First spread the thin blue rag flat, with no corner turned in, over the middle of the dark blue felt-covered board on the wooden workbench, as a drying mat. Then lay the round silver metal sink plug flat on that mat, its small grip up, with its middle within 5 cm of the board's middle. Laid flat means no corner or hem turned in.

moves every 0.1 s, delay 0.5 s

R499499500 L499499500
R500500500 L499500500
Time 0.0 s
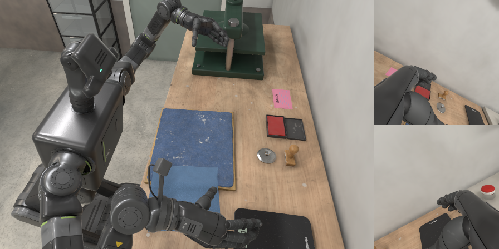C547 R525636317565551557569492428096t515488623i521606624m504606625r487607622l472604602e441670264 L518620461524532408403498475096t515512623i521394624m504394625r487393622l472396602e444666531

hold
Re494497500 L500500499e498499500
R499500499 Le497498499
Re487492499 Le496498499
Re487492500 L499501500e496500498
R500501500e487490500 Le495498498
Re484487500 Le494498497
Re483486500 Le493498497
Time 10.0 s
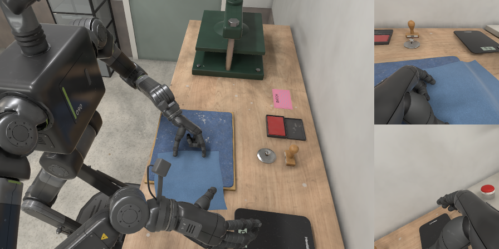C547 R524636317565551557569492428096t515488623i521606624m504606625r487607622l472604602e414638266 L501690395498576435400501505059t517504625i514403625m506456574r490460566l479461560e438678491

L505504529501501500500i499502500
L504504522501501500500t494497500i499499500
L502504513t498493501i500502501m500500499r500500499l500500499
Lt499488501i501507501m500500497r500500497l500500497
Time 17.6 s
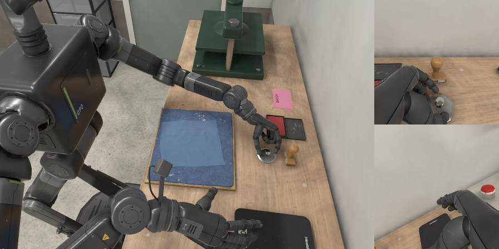C547 R525636317565551557569493428096t515488623i521606624m504606625r487607622l472604602e413638266 L569690397506573432400507499025t515481625i515426625m506456575r490460566l479461560e476661474

Lt500495500i500504500
Lt500495500i500504500
Lt500495500i500504500
Lt500495500i500505500
Lt500495500i500505500
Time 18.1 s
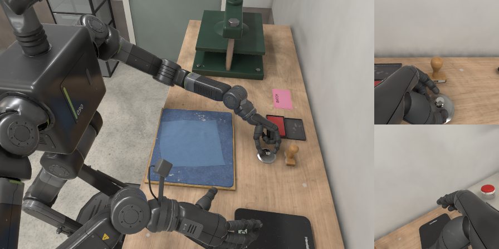C547 R525636317565551557569493428096t515488623i521606624m504606625r487607622l472604602e413638266 L569690397506573432400507499018t515476625i515429625m506456575r490460566l479461560e476661474

Lt500495500i500505500
Lt500497499i500502499
Lt501493498i501506498m500500498r500500498l500499499
Lt501489496i502510497m500500497r500500497l500500497
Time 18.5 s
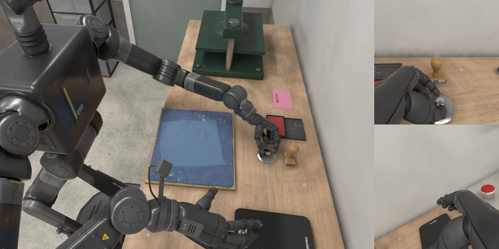C547 R525636317565551557569493428096t515488623i521606624m504606625r487607622l472604602e413638266 L569690397506573432400507499010t515470625i516434625m506456575r490460566l479461560e476661474

Lt501488496i502511497m500500497l501500497
Li501512497m500500497r500500497l501500497
L499495501m500500497r500500497l501499497
L499487501m500500497r500500497
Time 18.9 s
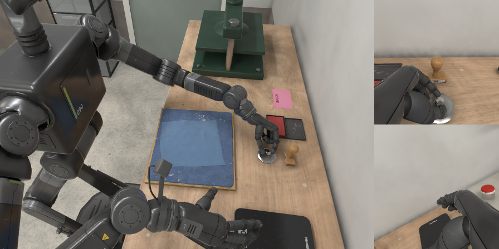C547 R525636317565551557569493428096t515488623i521606624m504606625r487607622l472604602e413638266 L569690397506573432400507499007t515468625i515436626m506456575r490460566l479461560e476661474

L500481501m500500497r500500497l500500498
L500479501m500500497r500500497l500500498
L499484501
L499490501m500500497r500499498l500499498
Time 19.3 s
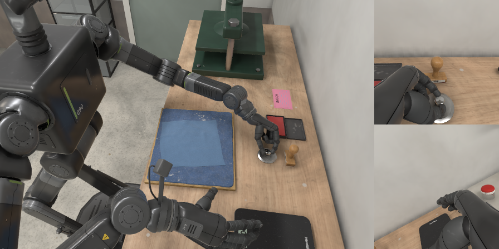C547 R525636317565551557569493428096t515488623i521606624m504606625r487607622l472604602e413638266 L569690397506573432400507499006t515467624i515437625m506456571r490460562l479461556e476661474

hold
Lm500500497
Lm500499498r499499499l500499499
L497498501
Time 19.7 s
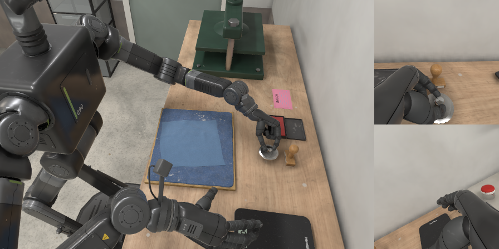C547 R525636317565551557569493428096t515488623i521606624m504606625r487607622l472604602e413638266 L570684397506573432400507499006t515467624i515437626m507456567r491460559l479460553e477660474

L490492502
L481485504t500489497r500499499
L468480507500501500500
L458480510500502500500
L449486511501504500500
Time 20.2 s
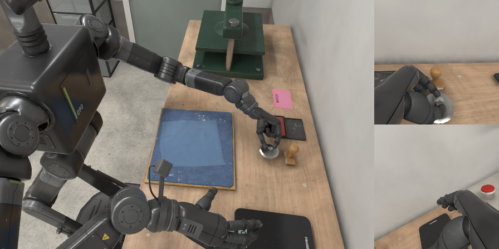C547 R525636317565551557569493428096t515488623i521606624m504606625r487607622l472604602e413638266 L570682397506573432400507499006t515467624i515437626m507456564r490459557l479459552e478660475

L444492512501505500500
L441496512501506500500e472503535
L440498512500506501500e471500536
L440499512500506501500
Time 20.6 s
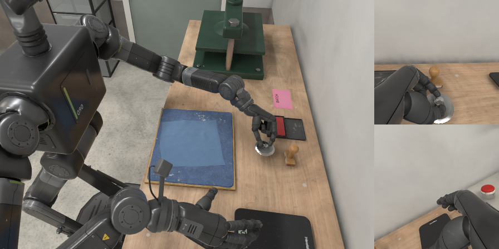C547 R525636317565551557569493428096t515488623i521606624m504606625r487607622l472604602e413638266 L563678398506573432400507499006t515467624i515437626m507455563r490458556l478459551e475661479

L441499511500506501500
L447499510501505500500
L453501509500504500500
L460503508
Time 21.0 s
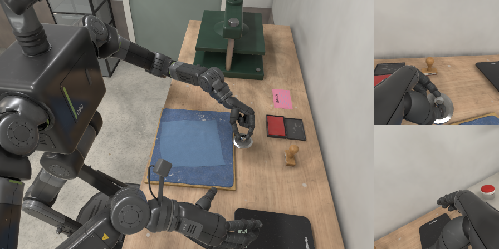C547 R525636317565551557569493428096t515488623i521606624m504606625r487607622l472604602e413638266 L543674402503574432400508504006t514467624i515437626m507455563r490458556l478459551e465663491

L465505507
L473508506
L479513504
L488516503
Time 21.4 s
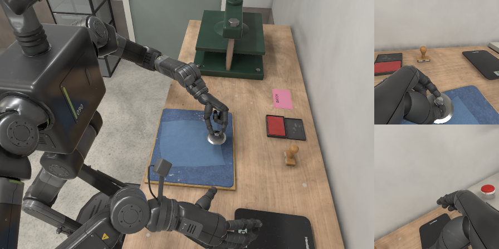C547 R524636317565551557569492428096t515488623i521606624m504606625r487607622l472604602e413638266 L521674406498574433401507511006t514467624i515437626m507455563r490458556l478459551e453663503

L495518501
L499516501
L500514500
L500510500
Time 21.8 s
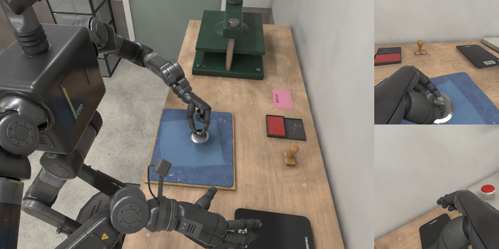C547 R524636317565551557569492428096t515488623i521606624m504606625r487607622l472604602e413638266 L507676408497574433401508512006t514467624i515437626m507455563r490458556l478459551e443662509

L500508500
hold
Lt502489497r500499500
L500500501
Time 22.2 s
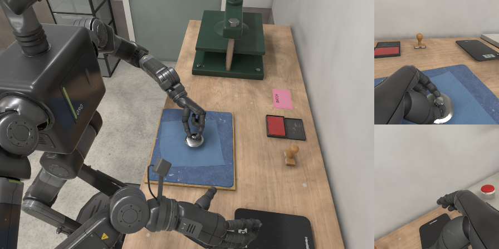C547 R524636317565551557569492428096t515488623i521606624m504606625r487607622l472604602e413638266 L504682409497574433401507513006t514467624i515437626m507455563r490458556l478459551e439664510

hold
hold
hold
hold
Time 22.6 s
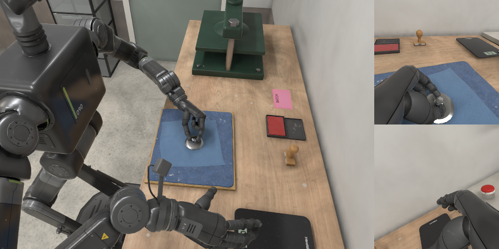C547 R524636317565551557569492428096t515488623i521606624m504606625r487607622l472604602e413638266 L504686408497574433401507513006t515467624i515437626m507455563r490458556l478459551e437664509

L501501500
hold
hold
hold
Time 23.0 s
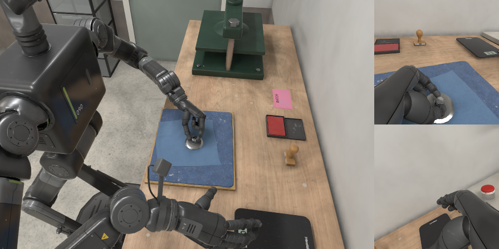C547 R524636317565551557569492428096t515488623i521606624m504606625r487607622l472604602e413638266 L504686409497574433401507513006t516467624i515437626m507455563r490457556l478459551e437664509

Lt500491497i502511496
Lt500496499i501505499
Lt500501500i500499500
hold
